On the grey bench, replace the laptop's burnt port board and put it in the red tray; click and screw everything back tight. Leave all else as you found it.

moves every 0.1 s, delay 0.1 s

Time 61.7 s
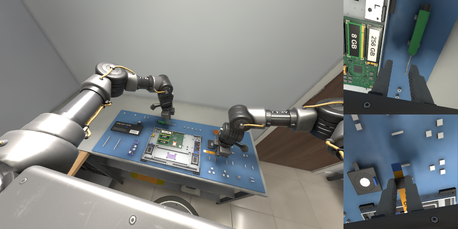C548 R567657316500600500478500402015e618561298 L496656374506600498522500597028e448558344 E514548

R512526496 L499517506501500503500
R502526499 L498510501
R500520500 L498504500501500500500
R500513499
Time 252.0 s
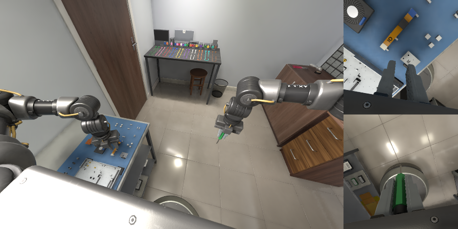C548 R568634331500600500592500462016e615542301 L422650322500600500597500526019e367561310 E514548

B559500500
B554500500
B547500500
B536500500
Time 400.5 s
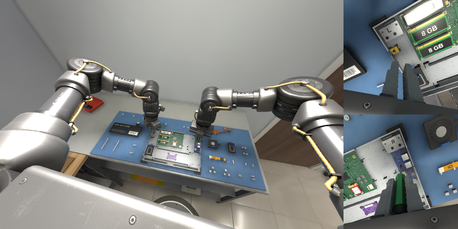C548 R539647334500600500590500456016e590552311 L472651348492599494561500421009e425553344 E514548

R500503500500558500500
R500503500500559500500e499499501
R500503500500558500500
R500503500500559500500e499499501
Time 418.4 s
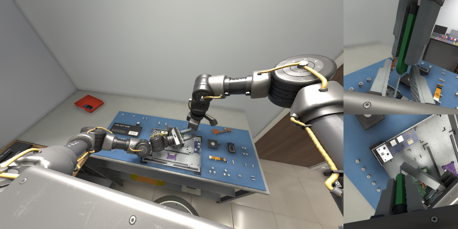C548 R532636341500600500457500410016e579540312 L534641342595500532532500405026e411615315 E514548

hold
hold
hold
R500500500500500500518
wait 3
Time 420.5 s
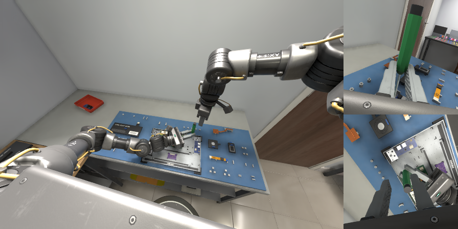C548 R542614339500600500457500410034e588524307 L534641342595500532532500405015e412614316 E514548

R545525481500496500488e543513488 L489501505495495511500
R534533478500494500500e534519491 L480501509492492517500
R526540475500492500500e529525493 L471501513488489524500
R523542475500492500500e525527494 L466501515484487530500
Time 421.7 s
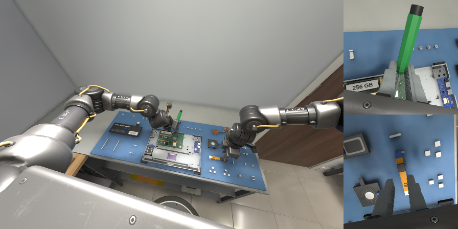C548 R574658314500600500481500402022e621553297 L508644362533583546590488457015e424574341 E514548

R501521499 L483506523476466512500e550459513
R500511500 L484506520476467511500e550459508
R499505499 L485506518478466509500e548464504
L488507514483465505500e536481500
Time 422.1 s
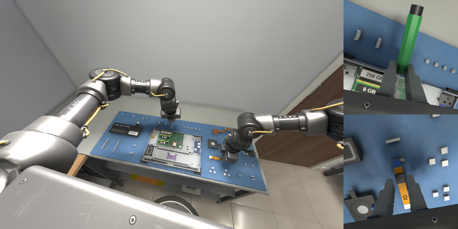C548 R575664313500600500481500402022e621557296 L502646370505596526600494501015e439562344 E514548

L491507511489462500500e523494499
L493508507493461497500e509503498
L493510506495460496500e503508498
L493510505496460496500e502506499
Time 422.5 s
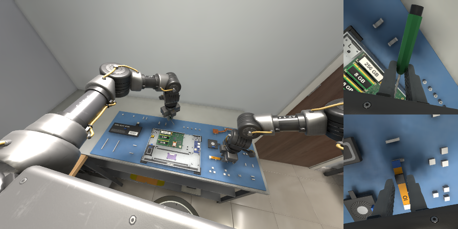C548 R575664313500600500481500402022e621558297 L498650374496599510584498554015e450558344 E514548

L494510505496459496500e502501499
L495511504496461496500e501507500
L496510504496464496500e499512500
L497513503497472497500
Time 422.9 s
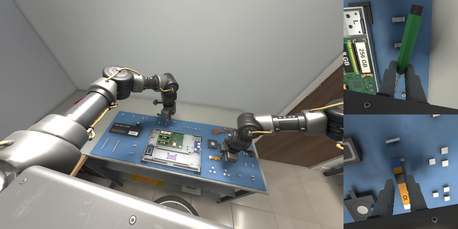C548 R575664313500600500481500402022e621558297 L495655376499600501536499593015e450562344 E514548

L497517503499483498500
L498519501500492499500
L499516501
L500510500
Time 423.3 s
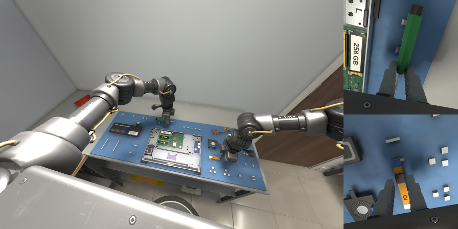C548 R575664313500600500481500402022e621557297 L495662377501600500519500598015e451567343 E514548

L500504500
hold
hold
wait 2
L500503500
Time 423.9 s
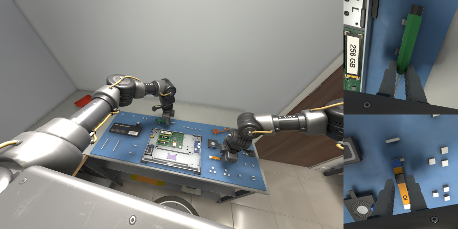C548 R575664313500600500481500402022e621557297 L495663377500600500520500598015e451568343 E514548

L500506500
L500508499
L499507499
L499506500
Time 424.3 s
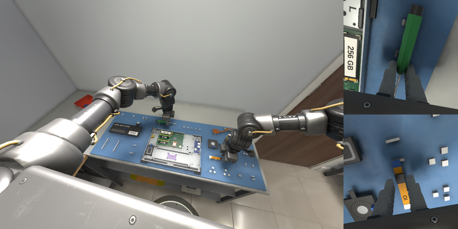C548 R575664313500600500481500402022e621557297 L495666377500600500520500598015e452570342 E514548

L500505500
L500505500
L500504500500500501500
L500503500
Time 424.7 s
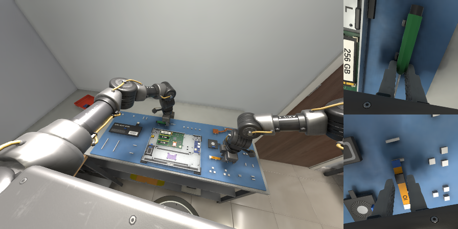C548 R575664313500600500481500402022e621557297 L495668377500600500520500598015e453572342 E514548

L500501500500500500513
hold
hold
hold
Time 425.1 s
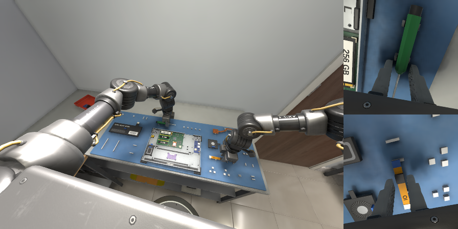C548 R575664313500600500481500402022e621557297 L495668377500600500520500598028e453572342 E514548

hold
hold
R501503500 L500494499
R501506501 L500487499
R500508501 L498476500
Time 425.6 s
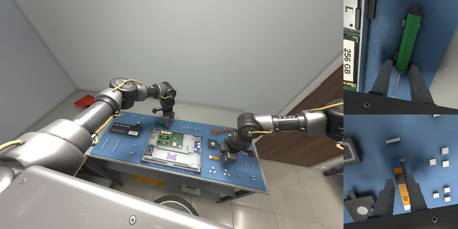C548 R575665313500600500481500402022e621558297 L495667377500600500520500598028e452571342 E514548

R500509500 L494468499
R500507499 L477472497
R500505500500500500478 L459483494499500500485
L447494491499500500500e447490501
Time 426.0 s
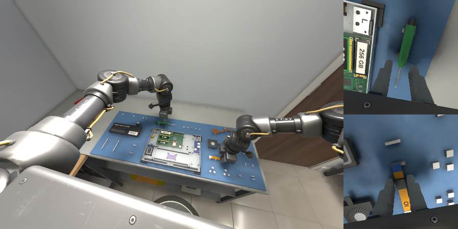C548 R575668313500600500481500402022e620561297 L488656376500600501520500598028e444564344 E514548

L445498491
R499500500 L445500491
L445500491
L447500491
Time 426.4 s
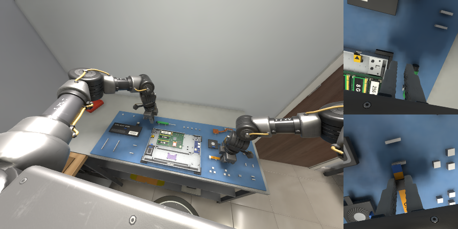C548 R575668314500600500481500402015e620561297 L466655372500600500520500598013e422561343 E514548

L446500491
L445500491
L446500491
L446500491e460493480
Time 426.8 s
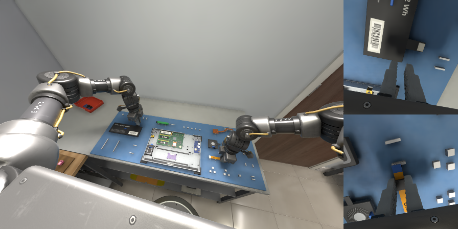C548 R575668314500600500481500402015e620561297 L440655368500600500520500598013e397560334 E514548

L448501491
L457506493
L469512495
L483514497
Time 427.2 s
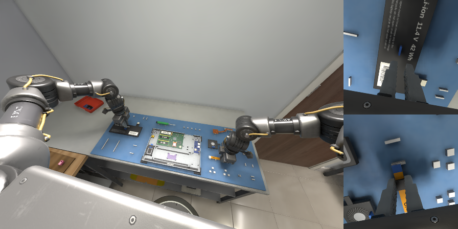C548 R575669314500600500481500402015e620562297 L423658365500600500520500598013e386560328 E514548

L495513499
L500508500
hold
hold
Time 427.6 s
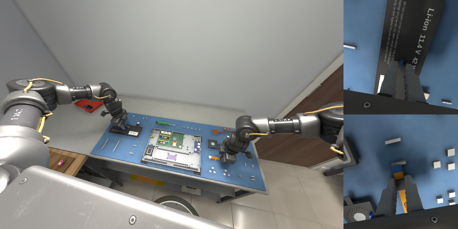C548 R575669314500600500481500402015e620561297 L420662365500600500520500598013e384562326 E514548

hold
R500495500
R500488500
R499476500e501480501
R494468502e497472504
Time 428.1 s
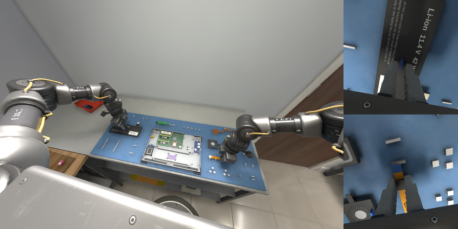C548 R575667314500600500481500402015e621560297 L420662365500600500520500598013e384562326 E514548

R478472507
R460482514
R451493518
R448498520
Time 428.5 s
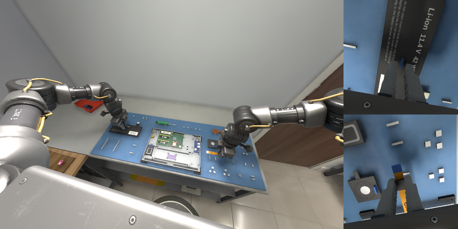C548 R566656317500600500481500402015e614551302 L420661365500600500520500598013e384562327 E514548

R448500519
R448500517e450503519
R452501516e452501514
R458503515e459506510
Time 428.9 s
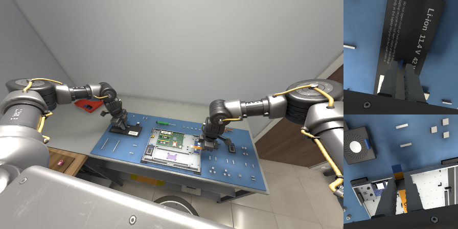C548 R545655324500600499481499402015e594553310 L420661365500600500520500598013e384562326 E514548

R471511511e472511505
R485518506
R495519502
R499514500
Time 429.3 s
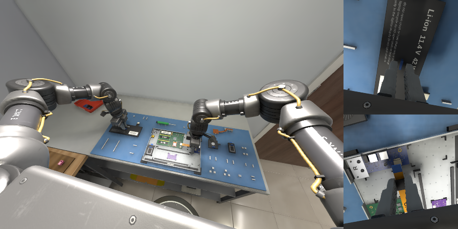C548 R532660329500600499481499402015e581557313 L421662365500600500520500598013e385562326 E514548

R500508500
hold
hold
hold
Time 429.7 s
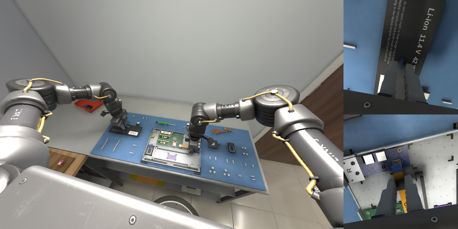C548 R531664329500600500481500402015e579560313 L421662365500600500520500598013e384562326 E514548

hold
hold
R501500499
R501502499
R502504499
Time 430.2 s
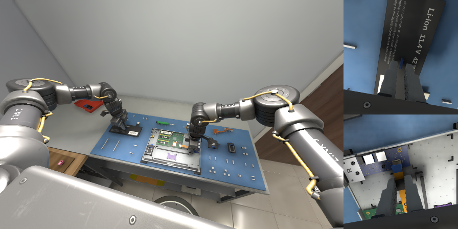C548 R531664329500600500481500402015e580561313 L421662365500600500520500598013e384562326 E514548

R501504500
R501504500
R500505500
R500505499
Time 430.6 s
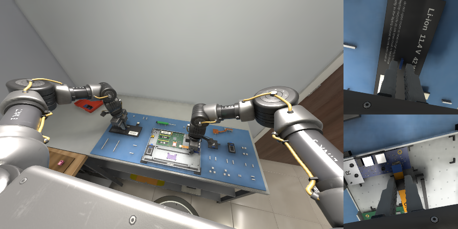C548 R532665329500600500481500402015e580562313 L421662365500600500520500598013e384562326 E514548

R500504499
R500504500
hold
R500500500
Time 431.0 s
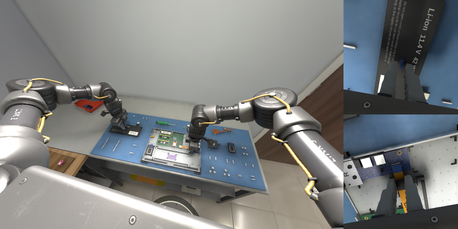C548 R532666329500600500481500402015e580563313 L421662365500600500520500598013e384562326 E514548

hold
hold
hold
hold
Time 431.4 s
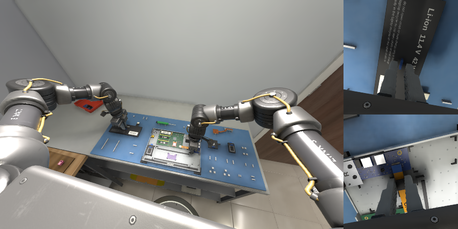C548 R532666329500600500481500402015e580562312 L421662365500600500520500598013e384562326 E514548

hold
R500502500
R500504500
R500505500
R500506500
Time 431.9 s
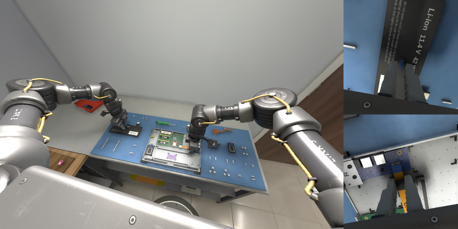C548 R532666329500600500481500402015e580563313 L421661365500600500520500598013e384562327 E514548

R500507500
hold
hold
R500508500
R500509500
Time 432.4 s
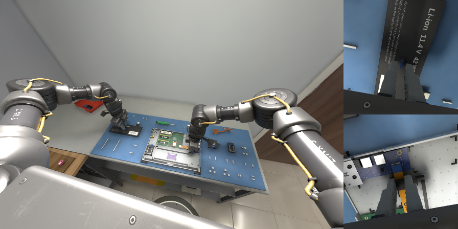C548 R532667329499600500481500402015e580563313 L421662365500600500520500598013e384562327 E514548

R500510500
R500511500
hold
hold
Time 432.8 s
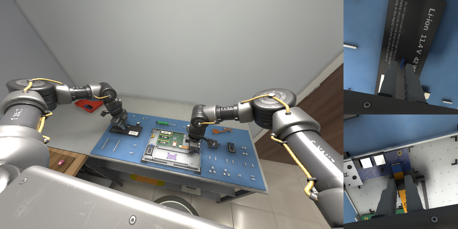C548 R532667330500600500481500402015e580563313 L421661365500600500520500598013e385562327 E514548

hold
R500508500
R500505499
R500502499
R500499499
hold
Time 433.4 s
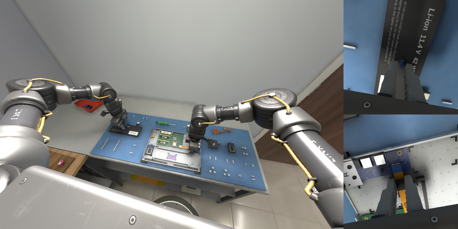C548 R532667329500600500481500402015e580563313 L421662365500600500520500598013e384562326 E514548

hold
R500499499500499501510
R500499499500499501507
hold
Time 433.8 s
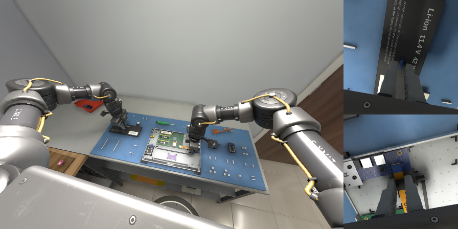C548 R532667329500600500481500402015e580563312 L421661365500600500520500598013e384562326 E514548

R500499500500500500500
hold
hold
hold
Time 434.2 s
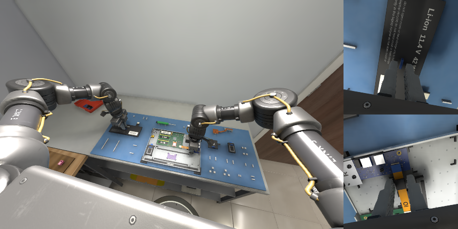C548 R532666329500600500482500402022e580563312 L421662365500600500520500598013e384562326 E514548

R501494500
R502487500
R507476500
R515471500500500500491
R532478503
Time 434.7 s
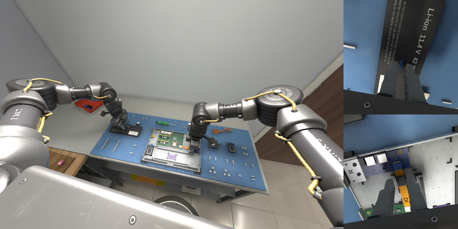C548 R533661329500600500482500402022e582559312 L421662365500600500520500598013e385562326 E514548

R549492503e539485491
R558499504e544490488
R556500504
R548506503
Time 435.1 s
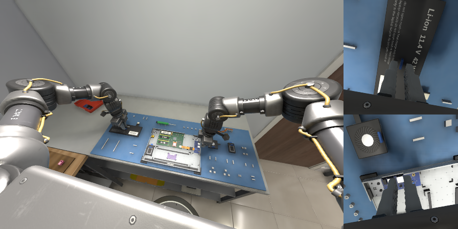C548 R550656330500600500482500402013e597552309 L421662365500600500520500598013e384562326 E514548

R535511502
R519514501
R507513501
R501508500
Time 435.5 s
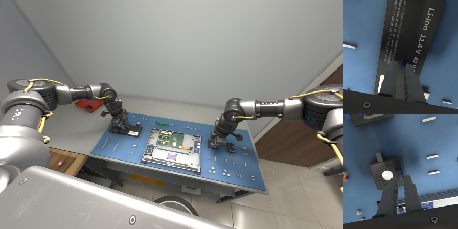C548 R566660331499600500482500402013e608555304 L420662365500600500520500598013e384562326 E514548

hold
hold
hold
hold
R499503500
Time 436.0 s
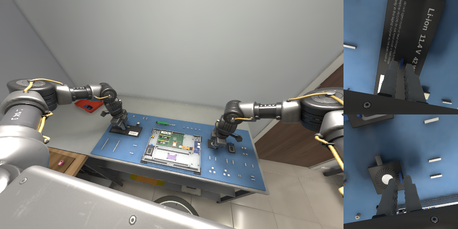C548 R566662331500600500482500402013e608556304 L420662365500600500520500598013e385562326 E514548

R499507500
R499510500
R500510500
R500507500
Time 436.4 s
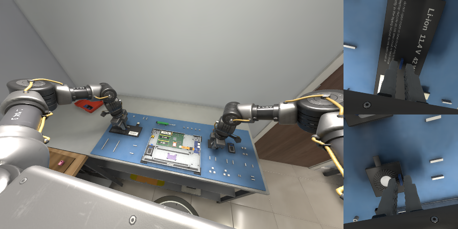C548 R566665331500600500482500402013e607559305 L421662365500600500520500598013e385562326 E514548

R500505500
hold
hold
R501500500500500500487
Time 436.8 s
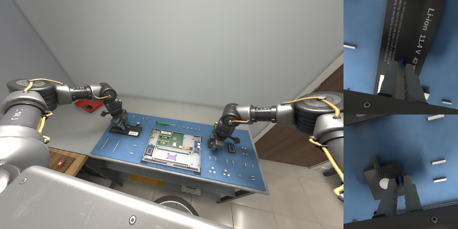C548 R566667331500600500482500402013e607560305 L421662365500600500520500598013e385562326 E514548

hold
hold
hold
hold
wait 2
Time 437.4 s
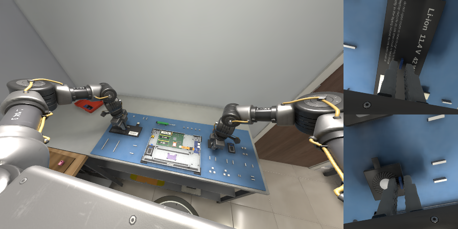C548 R566667331500600500482500402013e607560305 L421662365500600500520500598013e385562326 E514548

hold
hold
hold
R500494499
R499488499
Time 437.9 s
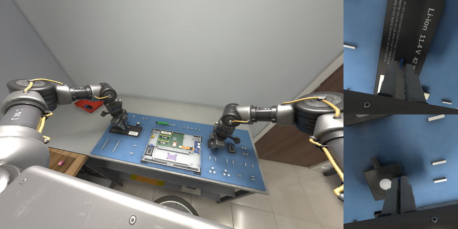C548 R566667331500600500482500402003e607560305 L421662365500600500520500598013e385562326 E514548

R495478500e498483503
R488472501e494477505
R471478502
R455490503
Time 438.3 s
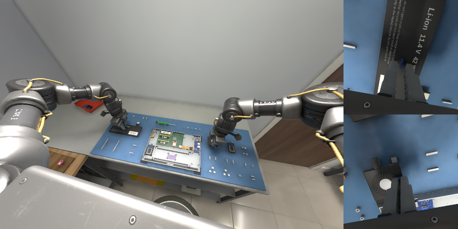C548 R562657332500600500482500402003e606553305 L420662365500600500520500598013e384562326 E514548

R447498504
R446500504
R448500504
R451501503e455505510
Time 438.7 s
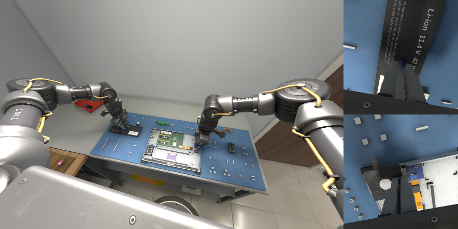C548 R538656333500600500482500402003e586555312 L421662364500600500520500598013e385562326 E514548

R463507502e464507506
R476513501e476512503
R489515501e487511501
R498513501
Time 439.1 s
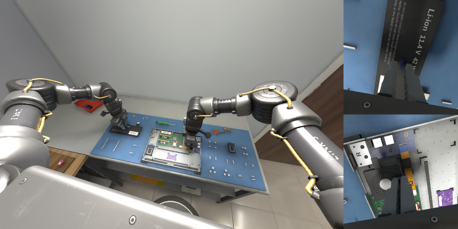C548 R527659334500600500482500402003e576557313 L421662365500600500520500598013e385562326 E514548

R501508500
hold
hold
hold
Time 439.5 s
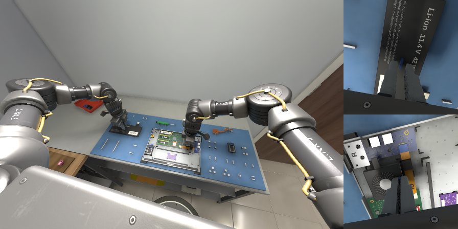C548 R527662334500600500482500402003e574560313 L420661365500600500520500598013e384562326 E514548

hold
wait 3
R500501500
R500503500
R500505500
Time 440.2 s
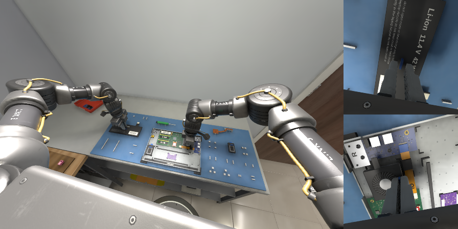C548 R527662334500600500482500402003e574560313 L421662365500600500520500598013e384562326 E514548

R500505499
R500505499500501500500
R500504499
R500504500
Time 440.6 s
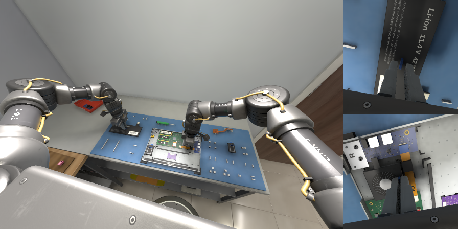C548 R527664334500600500481500402003e574561313 L421662365500600500520500598013e384562326 E514548

R500504500
R500504500
R500503500
R500500500
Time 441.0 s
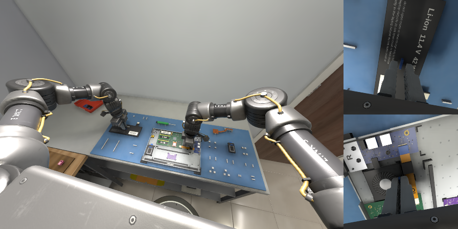C548 R527666334500600500481500402003e574563313 L421661365500600500520500598013e384562326 E514548

hold
hold
hold
hold
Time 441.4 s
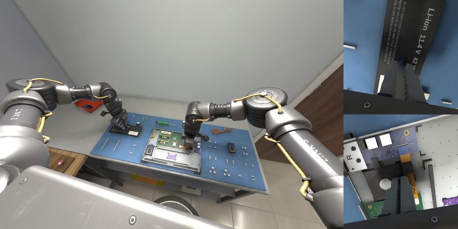C548 R527666334500600500481500402003e574563313 L421661365500600500520500598013e384562326 E514548

hold
R500500500500500500510
hold
hold
hold
